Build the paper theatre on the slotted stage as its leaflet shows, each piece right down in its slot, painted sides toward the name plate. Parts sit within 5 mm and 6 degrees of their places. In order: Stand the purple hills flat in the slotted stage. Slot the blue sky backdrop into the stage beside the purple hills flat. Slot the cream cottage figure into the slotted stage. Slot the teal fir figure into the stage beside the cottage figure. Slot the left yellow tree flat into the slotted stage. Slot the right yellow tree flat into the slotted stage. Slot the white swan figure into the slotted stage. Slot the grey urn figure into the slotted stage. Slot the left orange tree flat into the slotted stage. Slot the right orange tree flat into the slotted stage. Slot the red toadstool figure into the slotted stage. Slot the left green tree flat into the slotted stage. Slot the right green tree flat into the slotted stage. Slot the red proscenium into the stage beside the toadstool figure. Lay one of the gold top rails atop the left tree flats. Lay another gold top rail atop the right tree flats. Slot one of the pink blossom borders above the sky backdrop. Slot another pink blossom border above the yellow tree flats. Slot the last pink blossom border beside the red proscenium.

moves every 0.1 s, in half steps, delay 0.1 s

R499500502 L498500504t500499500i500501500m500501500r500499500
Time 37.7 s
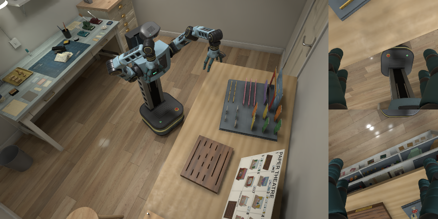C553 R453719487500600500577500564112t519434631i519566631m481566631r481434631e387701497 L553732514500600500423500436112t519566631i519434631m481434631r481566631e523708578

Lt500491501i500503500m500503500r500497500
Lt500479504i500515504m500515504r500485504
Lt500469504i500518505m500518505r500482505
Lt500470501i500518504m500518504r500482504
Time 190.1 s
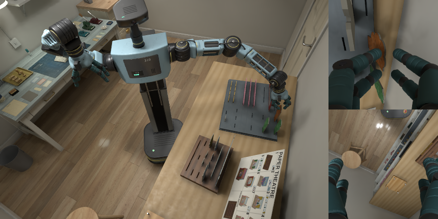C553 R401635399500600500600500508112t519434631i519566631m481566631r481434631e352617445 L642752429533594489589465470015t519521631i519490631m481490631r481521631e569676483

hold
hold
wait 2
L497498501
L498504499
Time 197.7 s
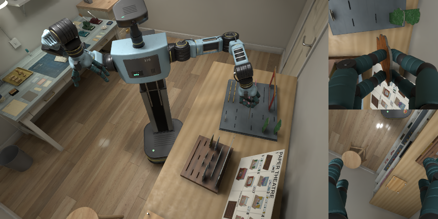C553 R401635399500600500600500508112t519434631i519566631m481566631r481434631e352617445 L580712406529595488587469463000t519513630i519498628m481498628r481514631e568672488

L370502426502506505500
L373506425502504505500
L376510422501504507500
L379516421500506506500e472494389
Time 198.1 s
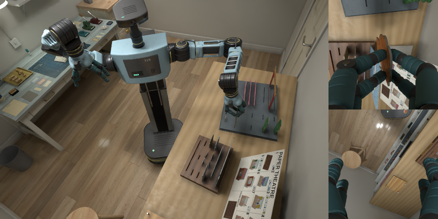C553 R401635399500600500600500508112t519434631i519566631m481566631r481434631e352617445 L560712393526596489587472460000t519513630i519498628m481498628r481514631e568671471

L380520419500506504500e462490387
L383526416500506504500e453496386
L388532414500506504500e446504389
L394540410e436508392
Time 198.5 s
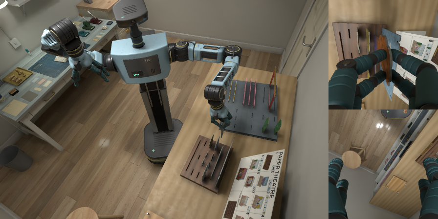C553 R401635399500600500600500508112t519434631i519566631m481566631r481434631e352617445 L540715380523597490587474457000t519513630i519498628m481498628r481514631e563670453

L399546407498504504500
L406556408498504504500
L411562406498506504500
L421574408
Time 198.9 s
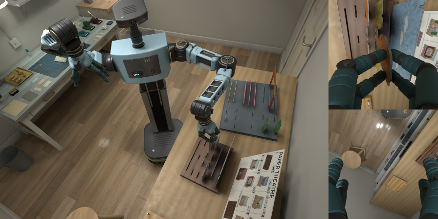C553 R401635399500600500600500508112t519434631i519566631m481566631r481434631e352617445 L524723364521597490586477455000t519513630i519498628m481498628r481514631e551672435

L429582409499504502500
L441592418499504502500
L453594429
L470590447497504503500
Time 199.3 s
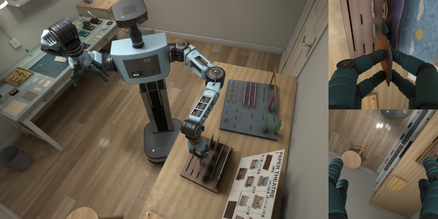C553 R401635399500600500600500508112t519434631i519566631m481566631r481434631e352617445 L511736349519598492585479453000t519513630i519498628m481498628r481514631e535677422

L482582465
L492564482
L499546493
L503526499
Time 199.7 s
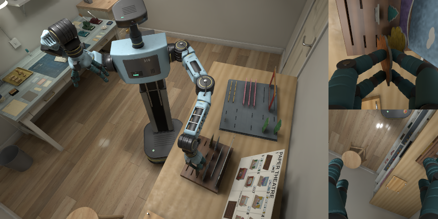C553 R400635399500600500600500508112t519434631i519566631m481566631r481434631e352617445 L506750342518598491585480451000t519513630i519498628m481498628r481514631e524683418

hold
hold
hold
hold
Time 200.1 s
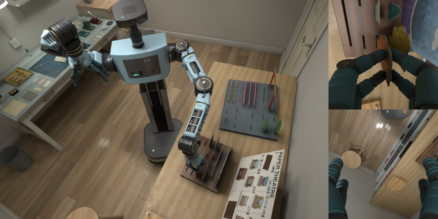C553 R401635399500600500600500508112t519434631i519566631m481566631r481434631e352617445 L507753341518598490585479451000t519513630i519498628m481498628r481514631e523685418

hold
hold
hold
L503500503
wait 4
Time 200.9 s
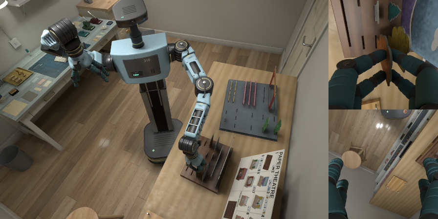C553 R401635399500600500600500508112t519434631i519566631m481566631r481434631e352617445 L507753341518598490585479451000t519513630i519498628m481498628r481514631e523685418

L500500506
L498504506
L498510506
L498514504
L500516504
L501516503
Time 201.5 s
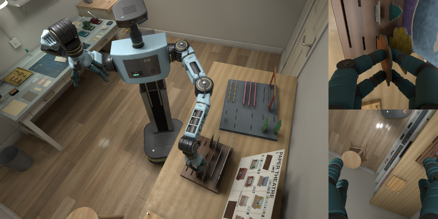C553 R401635399500600500600500508112t519434631i519566631m481566631r481434631e352617445 L507755341518598490585479451000t519513630i519498628m481498628r481514631e523686418

L501514503
L501514503502500501500
L501514503
L501514503
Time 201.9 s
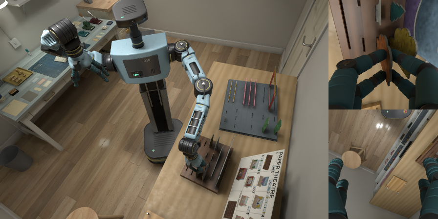C553 R401635399500600500600500508112t519434631i519566631m481566631r481434631e352617445 L507757341518598490585480451000t519513630i519498628m481498628r481514631e522687418

hold
L501504503
hold
hold
hold
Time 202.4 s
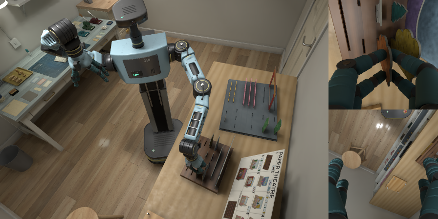C553 R400635399500600500600500508112t519434631i519566631m481566631r481434631e352617445 L507759341518598491585480451000t519513630i519498628m481498628r481514631e521688418

Lt500506500i500494503m500494503r500503500
Lt500505499i500493503m500493503r500503499
Li500493503
Lt500506500i500494502m500494502r500503499
Lt500504501i500497501m500497501r500505500
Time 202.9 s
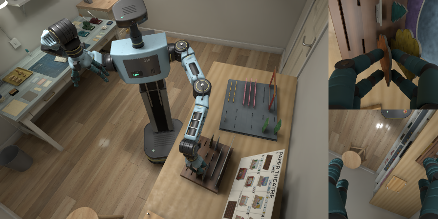C553 R401635399500600500600500508112t519434631i519566631m481566631r481434631e352617445 L507760341518598491585480451009t519518629i519493631m481493630r481516630e521688417

Li500499500r500506501
Lt500501501
hold
hold
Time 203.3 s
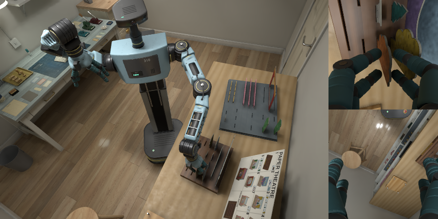C553 R401635399500600500600500508112t519434631i519566631m481566631r481434631e352617445 L507760341518598491585480451016t519522630i519490631m481490631r481521631e521688417

L501486503
L501472503
L502450505
L504436512
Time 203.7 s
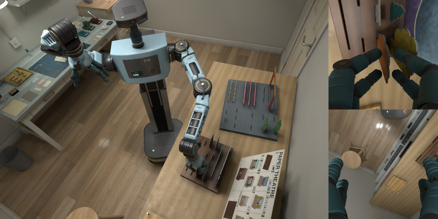C553 R401635399500600500600500508112t519434631i519566631m481566631r481434631e352617445 L507757341518598491585480451016t519522631i519490631m481490631r481522631e521687418

L514428529500498500500
L528428553498496499500
L546438579499496497500
L559448599500496496500
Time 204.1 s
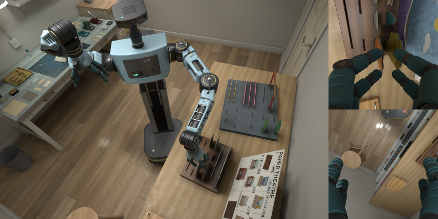C553 R400635399500600500600500508112t519434631i519566631m481566631r481434631e352617445 L510746346518598490585479452016t519522631i519490631m481490631r481522631e530682420

L566462615500494496500
L567476622500494496500
L568490625500492494500
L567500627499492493500
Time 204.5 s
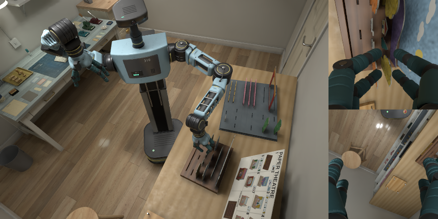C553 R401635399500600500600500508112t519434631i519566631m481566631r481434631e352617445 L520740363521597488586476455016t519522631i519490631m481490631r481522631e548679432

L567510627499492491500
L567518627499492493500
L568526625500490494500
L569532623499490493500
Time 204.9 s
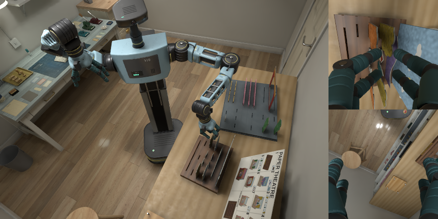C553 R401635399500600500600500508112t519434631i519566631m481566631r481434631e352617445 L532741383526596487587471459016t519522631i519490631m481490631r481522631e561678450

L568538620499490491500
L566544620499492491500
L566550615499492493500
L565556611499492493500
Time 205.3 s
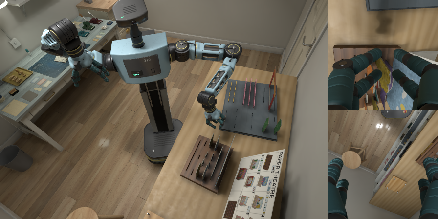C553 R401635399500600500600500508112t519434631i519566631m481566631r481434631e352617445 L543748402531594487587467464016t519522631i519490631m481490631r481522631e567677469

L564564608499492493500
L562570603499494493500
L557574592498494495500e494486567
Re504502500 L552574579e495492550
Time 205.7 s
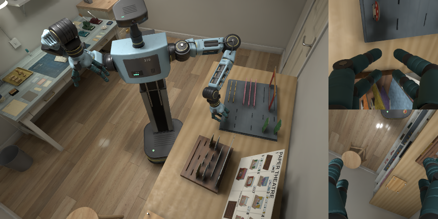C553 R401635399500600500600500508112t519434631i519566631m481566631r481434631e352617445 L554759419535593487587463468016t519522631i519490631m481490631r481522631e569674485

L540570561499496497500
L528562544
L515550528
L507536516501500498500
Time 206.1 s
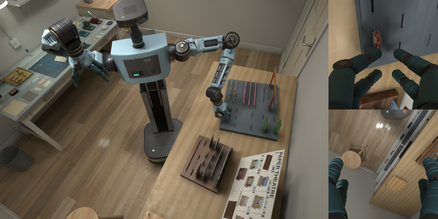C553 R401635399500600500600500508112t519434631i519566631m481566631r481434631e352618445 L561770429536592487587462470016t519522631i519490631m481490631r481522631e568674491

L501520507
hold
hold
hold
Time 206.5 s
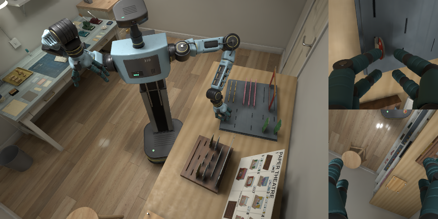C553 R401635399500600500600500508112t519434631i519566631m481566631r481434631e352618445 L562774430537592487587461470016t519522631i519490631m481490631r481522631e568674490

hold
hold
L497498501
L496498500
hold
L496498500
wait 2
L498508499498498499500
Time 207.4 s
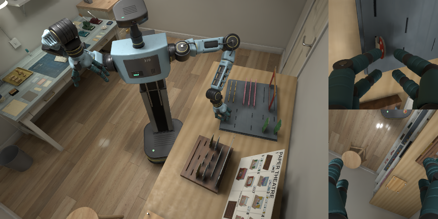C553 R401635399500600500600500508112t519434631i519566631m481566631r481434631e352618445 L561774430537592488587461470016t519522631i519490631m481490631r481522631e568675489

L498518499
L498524499
L497526501
L497526501
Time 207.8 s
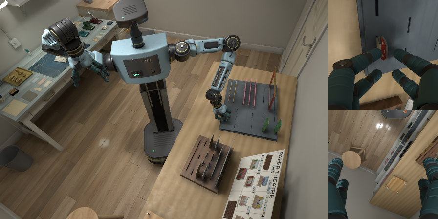C553 R401635399500600500600500508112t519434631i519566631m481566631r481434631e352618445 L561776429537592487587461471016t519522631i519490631m481490631r481522631e568676487

L499526502
L499518502
hold
hold
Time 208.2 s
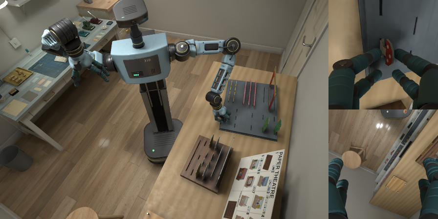C553 R401635399500600500600500508112t519434631i519566631m481566631r481434631e352618445 L561781429537592487587461471016t519522631i519490631m481490631r481522631e568677485

hold
hold
Lt500494500i500507497
hold
Li500507497
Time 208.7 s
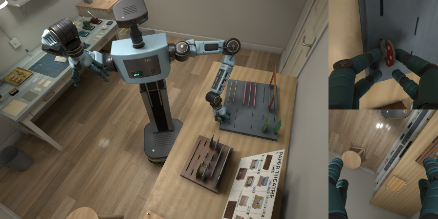C553 R401635399500600500600500508112t519434631i519566631m481566631r481434631e352618445 L561781429537592487587461471010t519520631i519493630m481490631r481522631e568677484

Li500507497
Li500505497
hold
Li500504497
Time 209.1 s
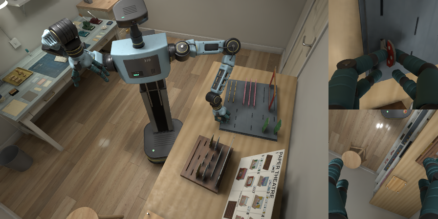C553 R401635399500600500600500508112t519434631i519566631m481566631r481434631e352618445 L561781429537592487587461471001t519517631i519499627m481490631r481522631e568677484

Li500505497
Li500506496
Lt500500501
hold
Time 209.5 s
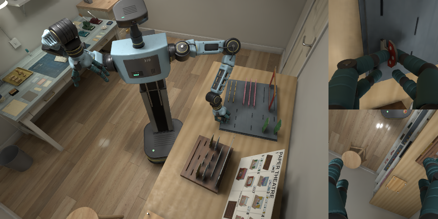C553 R401635399500600500600500508112t519434631i519566631m481566631r481434631e352618445 L561781429537592487587461471000t519517631i519502625m481490631r481522631e568677484

Lt500498500i500504498
hold
hold
L497492501
L497484501
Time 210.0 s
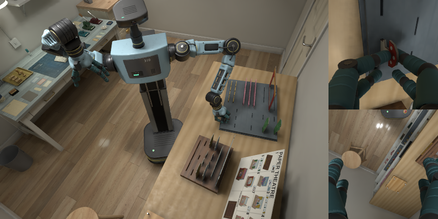C553 R401635399500600500600500508112t519434631i519566631m481566631r481434631e352618445 L561781429537592487587461471000t519518632i519503625m481490631r481522631e568677484

L499474502
L499468502
L499466502
L497468503
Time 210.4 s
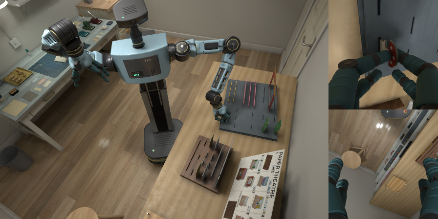C553 R401635399500600500600500508112t519434631i519566631m481566631r481434631e352618445 L561778429537592487587461471000t519518632i519503625m481490631r481522631e568676486

L497476501
hold
hold
hold
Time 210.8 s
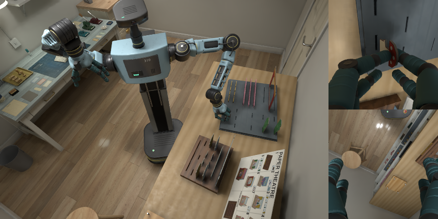C553 R401635399500600500600500508112t519434631i519566631m481566631r481434631e352618445 L561774429537592487587461471000t519518632i519503625m481490631r481522631e568675489

hold
L483494493
L466490482
L443484466500502500500
L424478452500504500500
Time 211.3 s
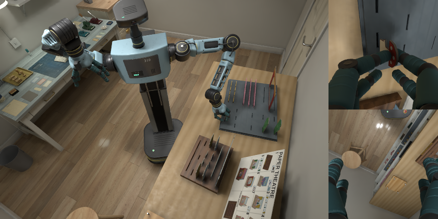C553 R401635399500600500600500508112t519434631i519566631m481566631r481434631e352618445 L559773428537592487587461471000t519518632i519503625m481490631r481522631e568675488

L406472440501506498500
L392470432499508497500e491532399
L384466425499508497500e483530383
L383464420498510499500e471528376
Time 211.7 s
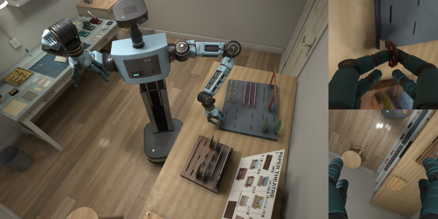C553 R401635399500600500600500508112t519434631i519566631m481566631r481434631e352617445 L545769419537592486586460469000t519518632i519503625m481490631r481522631e568680476

L389468412498510499500e462524375
L398472400498510499500
L409480390498510499500
L420486379498510499500
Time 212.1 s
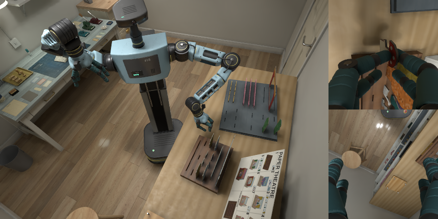C553 R401635399500600500600500508112t519434631i519566631m481566631r481434631e352617445 L528764405538591484584459464000t519518632i519503625m481490631r481522631e563684456

L431494373498510499500
L439502369498510499500
L447514375496508498500e421514414
L454526384496508498500
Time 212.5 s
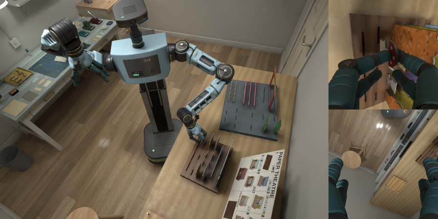C553 R401635399500600500600500508112t519434631i519566631m481566631r481434631e352617445 L515763384537591482582458460000t519518632i519503625m481490631r481522631e552687438

L465538406
L477546430497506501500
L488544461
L497536481
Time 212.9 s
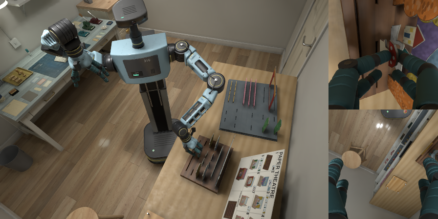C553 R400635399500600500600500508112t519434631i519566631m481566631r481434631e352617445 L509769367537591481580458458000t519518632i519503625m481490631r481522631e539691428

L502522496
L502512501
L501504503498500499500
L501502503
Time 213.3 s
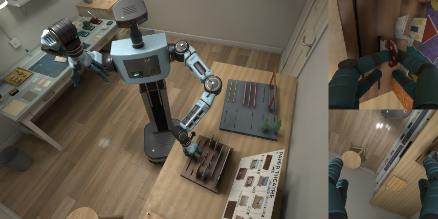C553 R401635399500600500600500508112t519434631i519566631m481566631r481434631e352617445 L508773364537591480580458457000t519518632i519503625m481490631r481522631e537693427

hold
hold
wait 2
L503498503
hold
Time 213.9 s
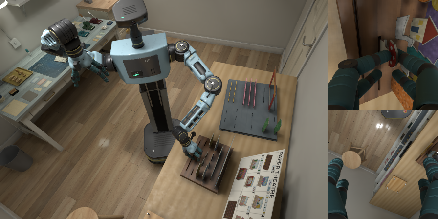C553 R401635399500600500600500508112t519434631i519566631m481566631r481434631e352617445 L508774364537590479580457457000t519518632i519503625m481490631r481522631e537693427

hold
hold
L500502500
L498506499
L498512499
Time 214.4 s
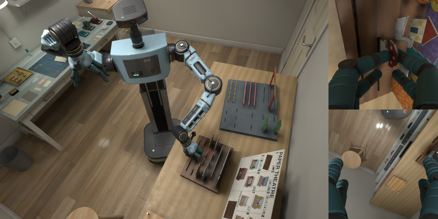C553 R401635399500600500600500508112t519434631i519566631m481566631r481434631e352617445 L509774364537590479580457457000t519518632i519503625m481490631r481522631e537693427

L499514502
L501516503
L501516503
L501514503
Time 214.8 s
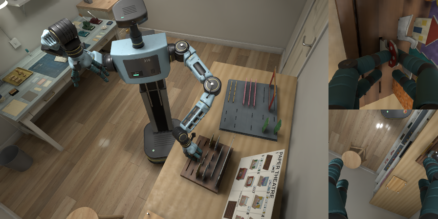C553 R401635399500600500600500508112t519434631i519566631m481566631r481434631e352617445 L508776364537591479580457457000t519518632i519503625m481490631r481522631e536694427

L499514502500502500500
L499514502
L499514502499502502500
hold
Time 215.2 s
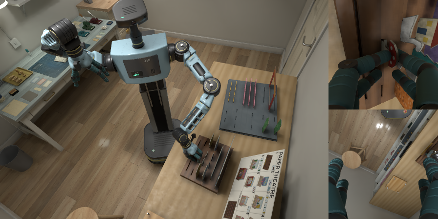C553 R401635399500600500600500508112t519434631i519566631m481566631r481434631e352617445 L509779364537591479579458457000t519518632i519503625m481490631r481522631e535695426

hold
hold
Lt500507500i500495503
Lt500506499i500493503
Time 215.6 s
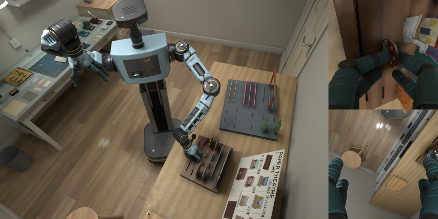C553 R401635399500600500600500508112t519434631i519566631m481566631r481434631e352617445 L508780364536591479580458456000t519518632i519503625m481490631r481522631e535696427

hold
Lt500503499i500493503
Lt500501500i500495503
Lt500499500i500496502
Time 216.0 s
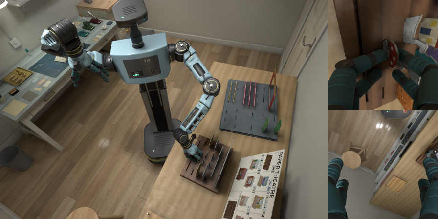C553 R401635399500600500600500508112t519434631i519566631m481566631r481434631e352617445 L509780364536591479580458456011t519524631i519497628m481490631r481522631e535696427

Li500496502
Li500496502
Lt500499500
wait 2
L499486502
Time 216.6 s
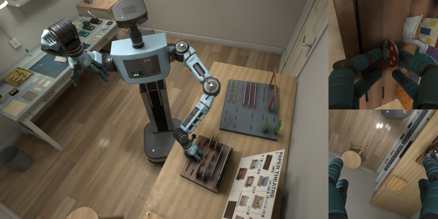C553 R401635399500600500600500508112t519434631i519566631m481566631r481434631e352617445 L509780364536591479580458456016t519523631i519491631m481490631r481522631e535696427

L498472504
L500450504
L505430509
L516410519500498500500
